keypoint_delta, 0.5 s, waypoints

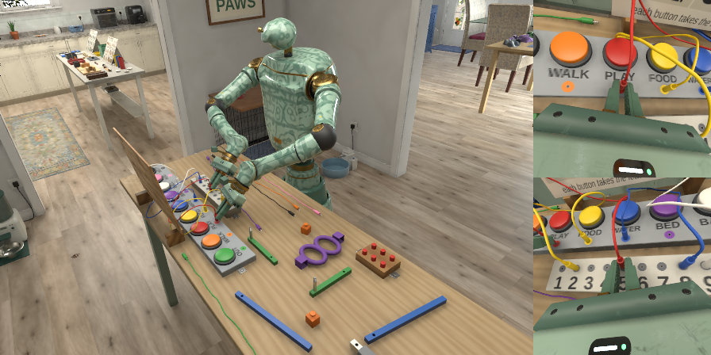R -278 774 1278, -55 63 -55, -71 0 70, 11. L -230 783 1079, -63 71 -30, -43 0 90, 11. Base. Camera 836, -3 50 86, 100 6 0

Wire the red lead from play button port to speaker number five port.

R500514500492501507507501492 L499514500506501492497501511 B500500500
